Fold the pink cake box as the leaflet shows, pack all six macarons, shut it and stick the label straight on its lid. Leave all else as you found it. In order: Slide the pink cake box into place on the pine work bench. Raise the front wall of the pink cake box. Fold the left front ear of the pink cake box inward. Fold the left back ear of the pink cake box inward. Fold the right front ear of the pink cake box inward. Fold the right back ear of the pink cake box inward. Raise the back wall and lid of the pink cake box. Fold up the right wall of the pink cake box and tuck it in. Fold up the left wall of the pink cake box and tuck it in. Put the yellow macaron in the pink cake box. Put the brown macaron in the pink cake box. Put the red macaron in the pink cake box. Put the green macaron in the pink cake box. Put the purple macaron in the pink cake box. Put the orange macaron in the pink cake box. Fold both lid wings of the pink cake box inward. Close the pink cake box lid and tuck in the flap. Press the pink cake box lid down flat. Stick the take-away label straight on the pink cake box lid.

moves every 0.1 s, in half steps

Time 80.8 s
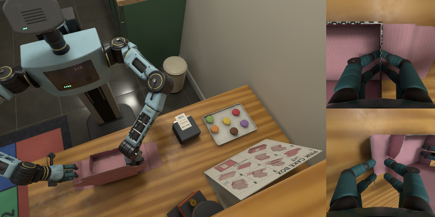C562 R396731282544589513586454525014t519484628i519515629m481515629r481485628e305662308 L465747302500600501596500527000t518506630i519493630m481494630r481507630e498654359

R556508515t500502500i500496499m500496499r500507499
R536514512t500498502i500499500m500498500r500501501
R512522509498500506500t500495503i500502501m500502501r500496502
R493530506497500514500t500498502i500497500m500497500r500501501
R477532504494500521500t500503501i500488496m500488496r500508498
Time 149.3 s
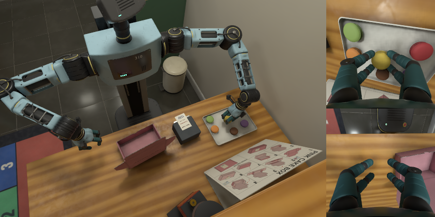C562 R418713315512599505592487537029t518477631i519523632m481523631r481477632e344657350 L595736359485598491586517548024t519521631i519480631m481478631r481523631e582658434

L388446487
L371462485
L364472483
Re500502500 L361476483e504486473
L360476482
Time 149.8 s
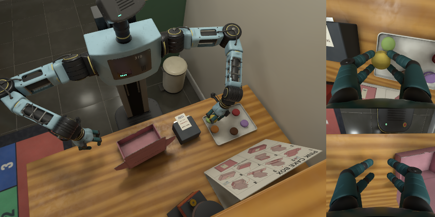C562 R418713315512599505592487537029t518477631i519523632m481523631r481477632e344657350 L569727355486599491586517548024t519521631i519480631m481478631r481523631e582657435

L361476483
L360476485
L360476485
L360476485e492470418
L360476485
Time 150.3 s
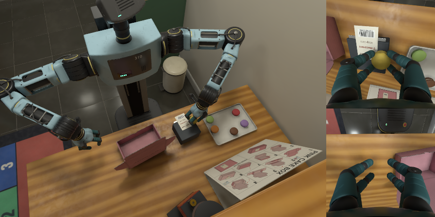C562 R418713315512599505592487537029t518477631i519523632m481523631r481477632e344658350 L540722351486599491586517548024t519521631i519480631m481478631r481523631e582652422

L361476483
L361478483
L362480476e453470381
L365486465e439472375
L371494446e426478374
